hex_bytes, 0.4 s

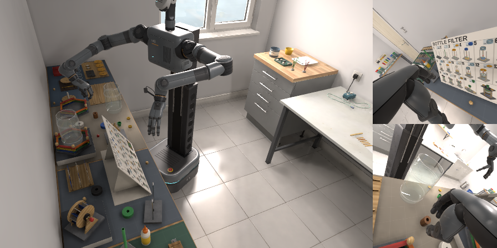R -629 994 1571, 4 100 -1, 95 -4 -31, 27, tips 17 25 123, 26 69 124, 6 69 125, -13 40 67. L -120 871 1113, 1 100 0, 16 0 99, 96, tips 17 13 122, 29 -106 123, 6 -107 125, -18 -107 121. Base. Camera 1143, 3 61 80, 100 -6 0

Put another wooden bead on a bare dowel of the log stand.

752AD68148087CDB91B55800800800800800800800800800800800800800800800800800800000800800800800800800800800800800800800800800800
